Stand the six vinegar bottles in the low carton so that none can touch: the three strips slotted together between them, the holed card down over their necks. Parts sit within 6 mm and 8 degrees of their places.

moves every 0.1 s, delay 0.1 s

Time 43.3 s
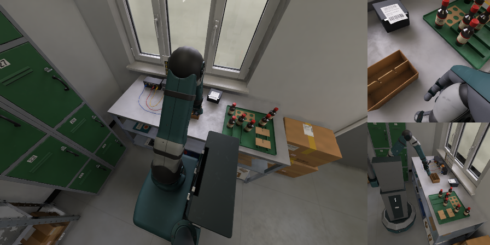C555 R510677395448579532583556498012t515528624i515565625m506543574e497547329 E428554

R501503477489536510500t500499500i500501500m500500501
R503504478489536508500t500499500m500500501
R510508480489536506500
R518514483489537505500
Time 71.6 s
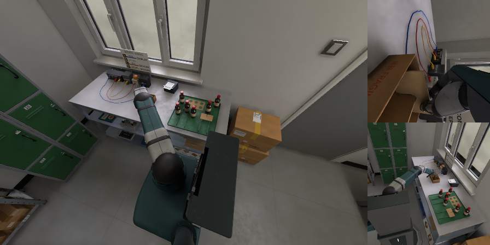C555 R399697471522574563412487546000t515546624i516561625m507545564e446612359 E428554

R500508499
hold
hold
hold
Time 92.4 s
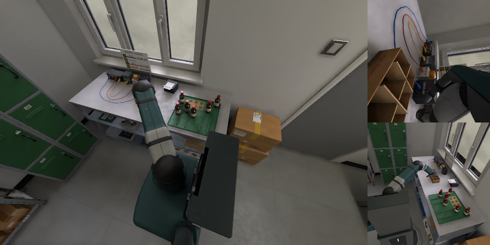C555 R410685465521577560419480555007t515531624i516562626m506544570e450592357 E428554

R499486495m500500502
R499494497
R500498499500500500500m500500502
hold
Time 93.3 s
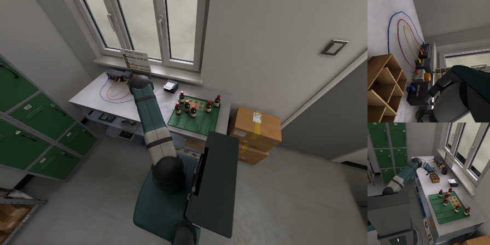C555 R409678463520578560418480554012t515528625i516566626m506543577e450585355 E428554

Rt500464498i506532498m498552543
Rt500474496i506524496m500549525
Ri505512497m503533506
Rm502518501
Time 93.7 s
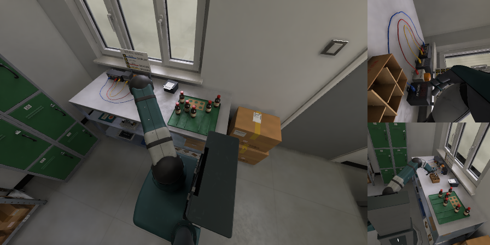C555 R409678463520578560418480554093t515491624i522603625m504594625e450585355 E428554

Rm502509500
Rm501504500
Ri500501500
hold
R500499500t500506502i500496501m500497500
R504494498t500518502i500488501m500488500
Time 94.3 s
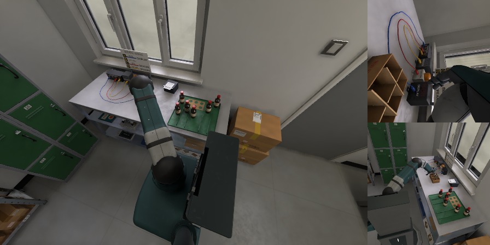C555 R409678463520578560418480554096t515488623i524606624m507606625e450585355 E428554

R510486495500501500500t500516501i500486501m500488500
R523481490498504501500t500511500i500489500m500488500
R536480486495507503500t500509499i500489500m500488500
R548486481492512506500t500513500i500489500m500488500
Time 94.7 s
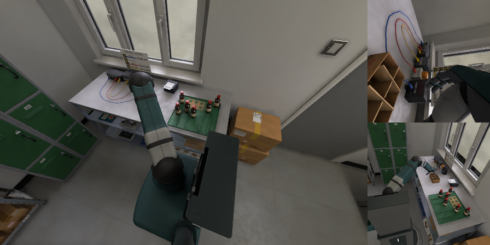C555 R414673460521578559420479556072t515505625i523591626m507593625e453579353 E428554

R556494478489515509500i500489500m500488500
R561499476488518510500t500504500i500496500m500494500
R563500476488519510500t500502500i500495500m500495500
R563499476488520510500t500499500i500499500m500499500
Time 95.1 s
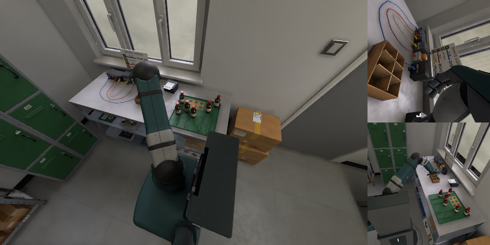C555 R436670451522588543436480574048t515517625i523579626m507579625e463566348 E428554

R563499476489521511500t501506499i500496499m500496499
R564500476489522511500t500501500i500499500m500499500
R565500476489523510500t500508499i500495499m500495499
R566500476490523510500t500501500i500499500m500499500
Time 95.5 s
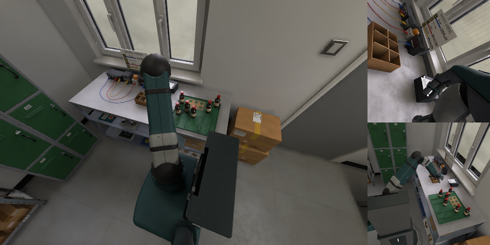C555 R465670439516597520468486594042t515519624i523576625m506576625e476557342 E428554

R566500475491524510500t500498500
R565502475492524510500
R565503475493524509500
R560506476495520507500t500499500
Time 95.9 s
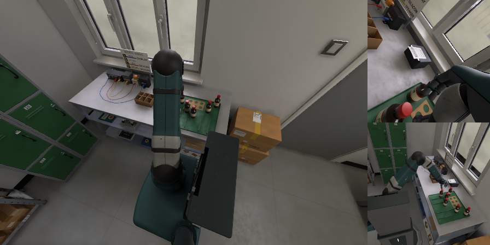C555 R490671428505600504503495600041t515519624i523574625m506575625e487553338 E428554

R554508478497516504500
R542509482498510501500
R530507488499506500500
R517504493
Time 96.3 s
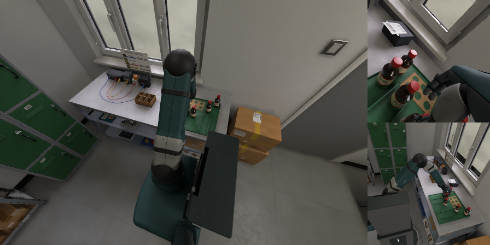C555 R508673420500600500522500598041t515518624i523574625m506575625e493552337 E428554

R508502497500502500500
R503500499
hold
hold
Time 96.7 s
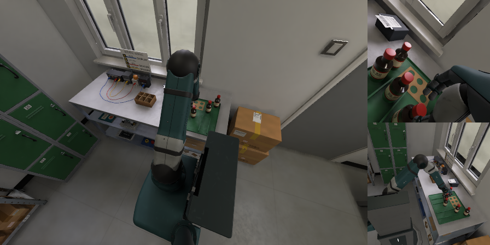C555 R512675418500600500526500597041t515518624i523574625m506575625e495553337 E428554

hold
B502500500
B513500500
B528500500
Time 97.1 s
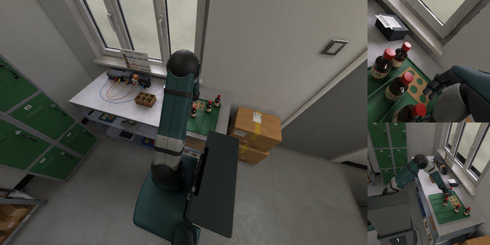C555 R512674418500600500525500597041t515518624i523574625m506575625e495553337 E428554

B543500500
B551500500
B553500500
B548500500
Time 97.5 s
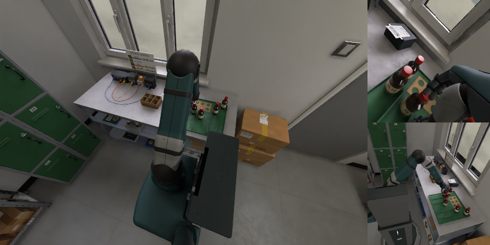C555 R512674418500600500525500597041t515518624i523574625m506575625e495553336 E428554

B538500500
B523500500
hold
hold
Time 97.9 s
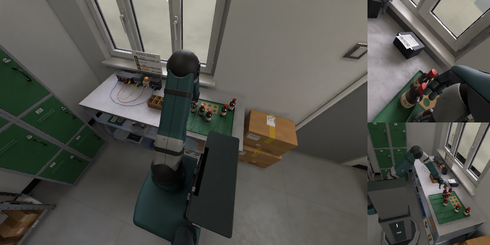C555 R513675418500600500525500597041t515518624i523574625m506575625e496553336 E429554

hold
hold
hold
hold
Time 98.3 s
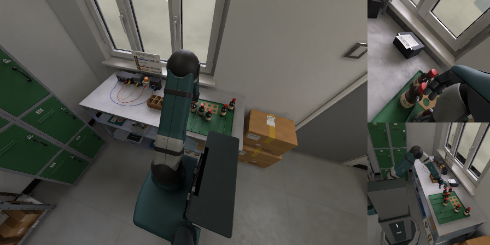C555 R512674418500600500525500597041t515518624i523574625m506575625e495553336 E428554

R501492503
R501487509
R504494522
R508506535500499500500
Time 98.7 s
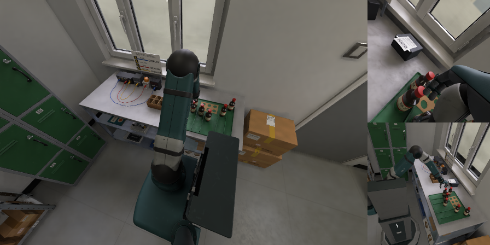C555 R513671423500600500525500597041t515518624i523575625m506575625e495553338 E428554

R508510535
R505507525
R502503512
hold
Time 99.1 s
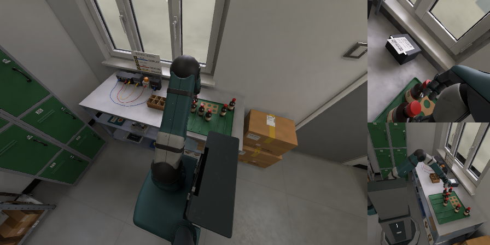C555 R515674433500600500525500597041t515518624i523575625m506575625e496560343 E428554

hold
hold
R500505499
R500512500
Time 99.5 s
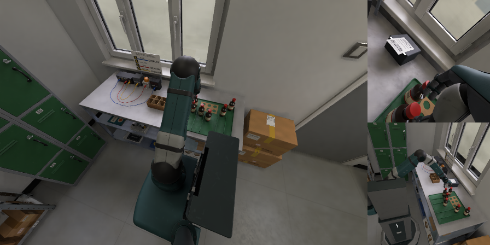C555 R515675434500600500525500597041t515518624i523575625m506575625e497561344 E428554

R500517500
R500517500
R500516500
R500514500
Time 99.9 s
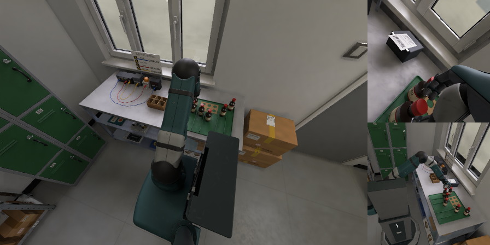C555 R515681434500600500525500597041t515518624i523575625m506575625e497564347 E428554

R500508500
hold
hold
Rt500505500i500496500m500496500
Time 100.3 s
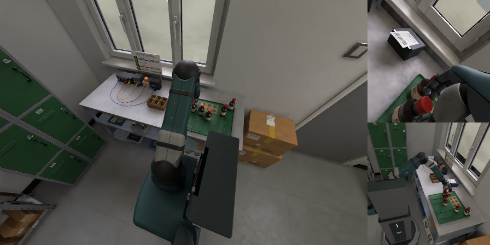C555 R515684434500600500525500597041t515518624i523575625m506575625e498566348 E428554

hold
Ri500496500m500496500
Rt500504500i500496500m500496500
Ri500496500m500496500
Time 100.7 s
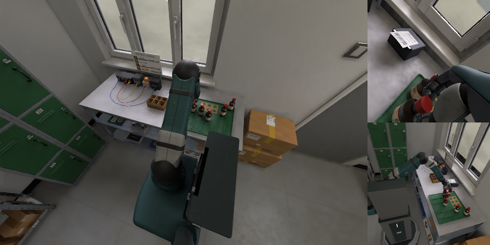C555 R515684434500600500525500597033t515523624i523570625m506570625e498566348 E428554

Rt500503500i500496500m500496500
Rt500504500i500496500m500496500
Ri500496500m500496500
Rt500501500i500501500m500496500
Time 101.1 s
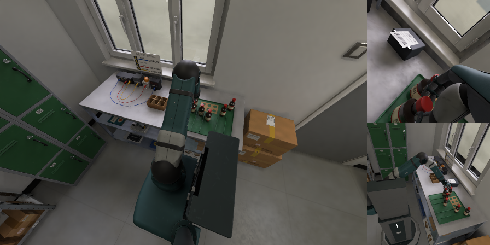C555 R515684434500600500525500597024t515526624i524566625m506565625e498566348 E428554

Ri500499500m500501500
Rt501510498i500496499m500497499
Rt501518495i499491498m500493497
Rt502520494i499490497m499491496
Rt502520494i498489497m499490496
hold
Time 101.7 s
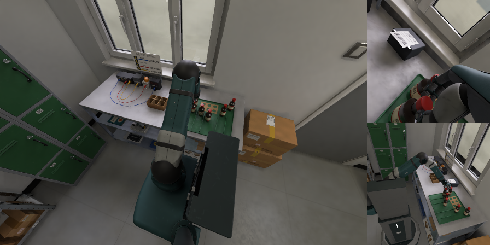C555 R515684434500600500525500597021t515529624i524565625m506564625e498566348 E428554

hold
R499498500t502521493
R499490500i499489497
R498479501500499500500m500490496
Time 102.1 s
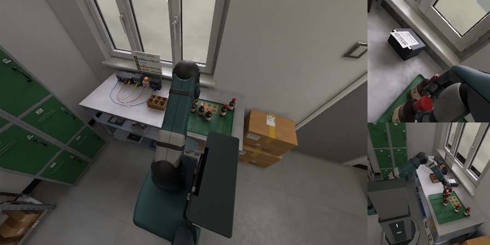C555 R515684434500600500525500597020t515529624i523565625m506563625e497566348 E428554

R494467502t502522493i498488496
R487460504500497500500i498488496
R472464511500494500500
R456474517500491500500
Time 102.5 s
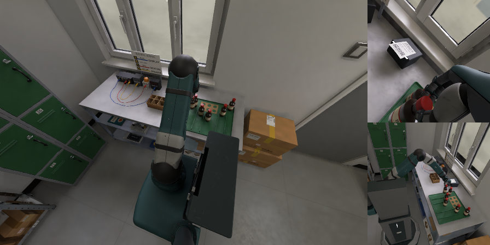C555 R511670435500600500522500598020t515529624i524564625m506564625e495559343 E428554

R444483521500490500500
R439489523500489500500
R437492523500489500500
R436493523500489500500
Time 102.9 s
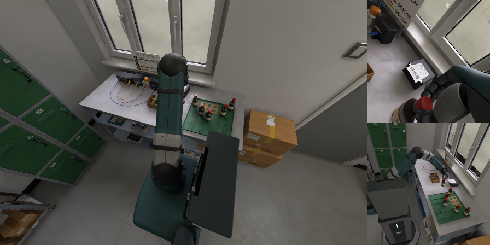C555 R488664444501600500506500600020t515529624i524564625m506564625e486558344 E428554

R436494523500490501500
R435495523500490501500
R435498523500490500500
R436500523501490500500
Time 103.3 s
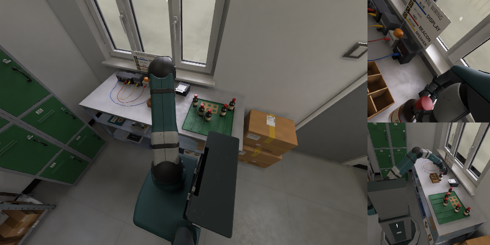C555 R462662454500600499491501600020t515529624i524564625m506564625e476564349 E428554

R436501522501491500500
R437501522501492501500
R442501521501492501500
R449501518501493500500
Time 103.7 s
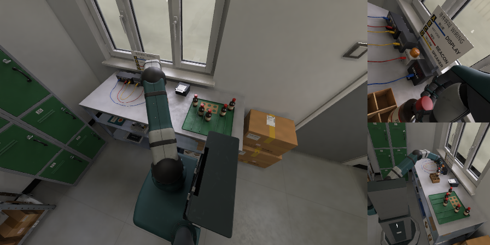C555 R436663464500600499478501598020t515529624i524564625m506564625e465576355 E428554

R462500513501495500500
R474500509501497501500
R487499504
R495499501
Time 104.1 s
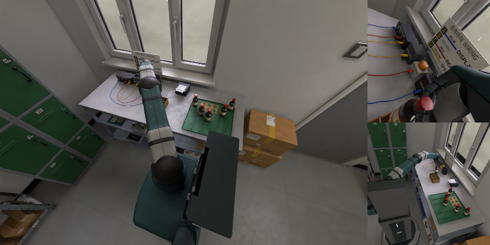C555 R421663469500600500471500596020t515529624i524564625m506564625e458590359 E428554

R499498500500500500500
hold
hold
R500508500
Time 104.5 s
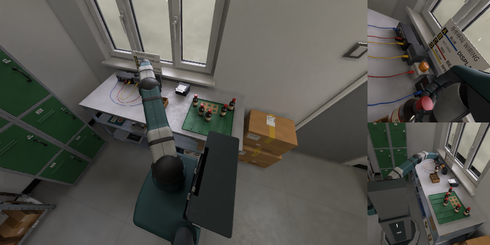C555 R420663469500600500471500596020t515529624i524564625m506564625e457592359 E428554

R500516500
R502515498
R504508496
R505502494t504522492
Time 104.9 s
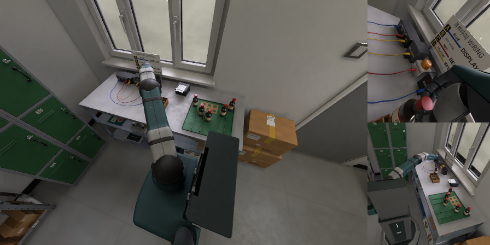C555 R421668468500600500471500596020t515529624i524564625m506564625e457593360 E428554

R504502494
R502505497
R501508499
R500506500
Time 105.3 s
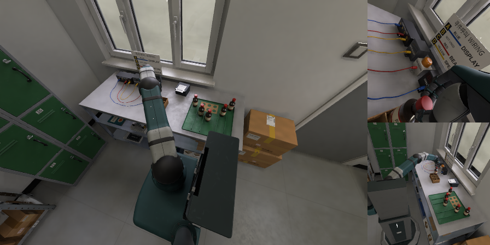C555 R422671467500600500471500596020t516529624i524565625m506564625e458590359 E428554

hold
hold
hold
R500507500
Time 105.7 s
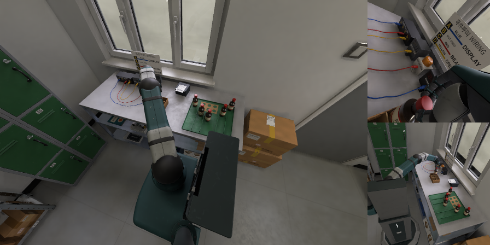C555 R422672467500600500471500596020t516529624i524565625m506564625e458592360 E428554

R500515500
R500521500
R500521500
R501518500
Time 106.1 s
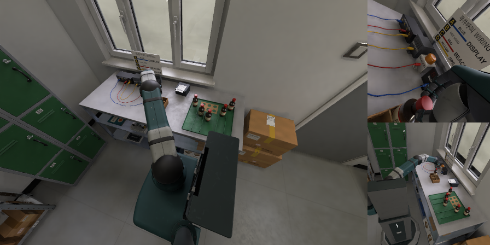C555 R422679467500600500471500596020t516529624i524565625m506564625e457595360 E428554

R500512500
R500508500
R500505500
R500502500t502522493i498487496
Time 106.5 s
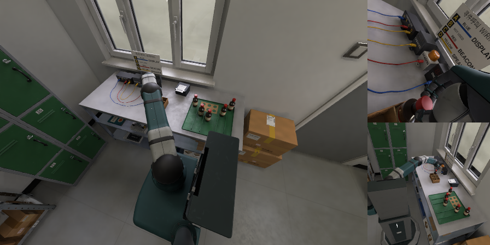C555 R422684467500600500471500596020t516529624i524565625m506564625e457599362 E428554

hold
R500500499
hold
R500501500t502517495i498491497m500492497
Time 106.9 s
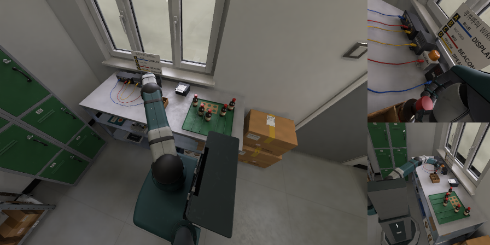C555 R422684467500600500471500596020t515529624i524564625m506563625e457599362 E428554

Rt501506499i499497499m500497499
Rt500499500i500501500m500501500
Rt500497500i500503500m500503500
Rt500496500i500505500m500505500
Rt500491500i500510500m500511500
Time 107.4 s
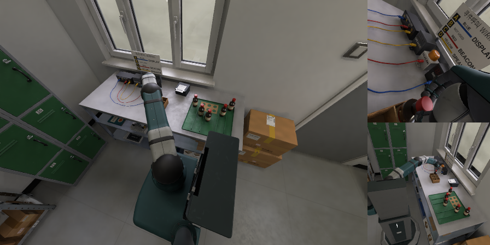C555 R422684467500600500471500596024t515526624i524566625m506565625e457600362 E428554

Ri500508500m500509500
Rt500495500m500505500
Rt500499500i500501500
hold
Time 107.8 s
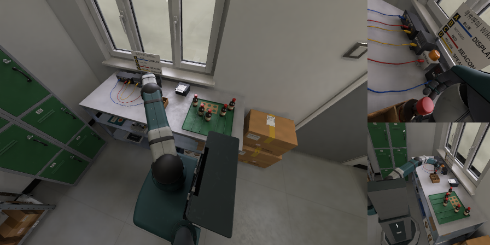C555 R422685467500600500471500596042t515518624i524575625m507575625e457600362 E428554

R500498500
R500490500
R501481499
R504473499500501500500
R510471499500502500500
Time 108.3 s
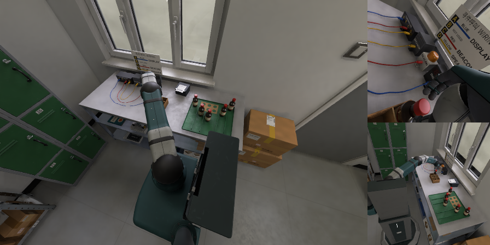C555 R422681467500600500471500596042t515519624i524575625m507575625e457597361 E428554

R525475497500504500500
R542482493500506500500
R556490491500508500500
R564497491500509500500
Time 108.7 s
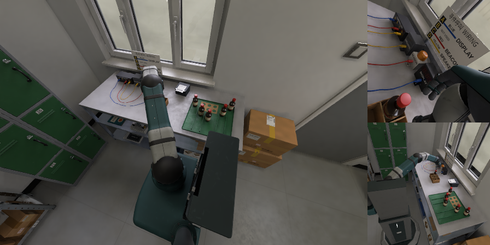C555 R433671466500600500477500597042t515519624i524575625m507575625e462585359 E428554

R567501491499510500500
R568501490499510500500
R568500490500510500500
R569500490500510499500
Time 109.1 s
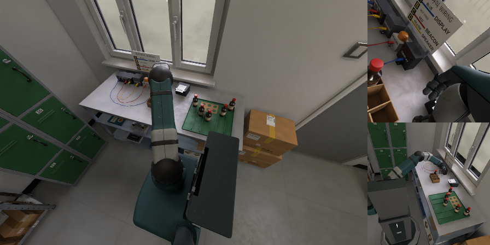C555 R460670462500600500491500600042t515519624i524575625m507575625e474575356 E428554

R569501490499510499500
R569501490499511500500
R569501491500511500500
R568502490500511500500
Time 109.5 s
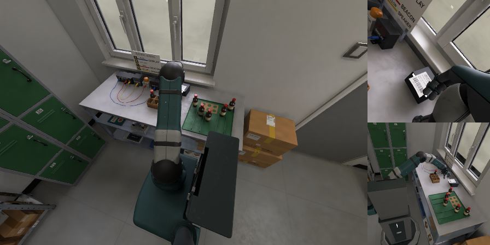C555 R492670457500600500509500600042t515519624i524575625m507575625e488571353 E428554

R563506491500510500500
R555509492500509500500
R541509494500506499500
R529506495500504499500
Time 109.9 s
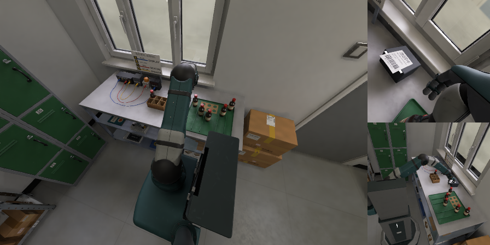C555 R514673454500600500522500598042t515519624i524575625m507575625e496572353 E428554

R515503497
R506501499
hold
hold
